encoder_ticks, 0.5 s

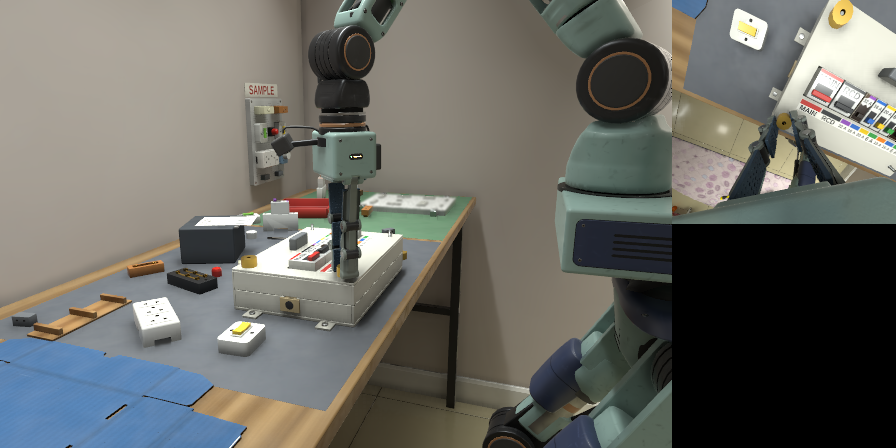R joints 19 33 50 125 -40 40 -162, 382 154 874, 0 0 -100, 66 -75 0, 23. Torso joints 339. Base. Camera 140 797 1093, 36 -90 -23, -93 -36 -2
2264,2419,2619,3472,1594,2504,203,23,339,0,0,2048

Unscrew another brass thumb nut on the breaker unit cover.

2268,2421,2620,3474,1596,2499,199,33,339,0,0,2048
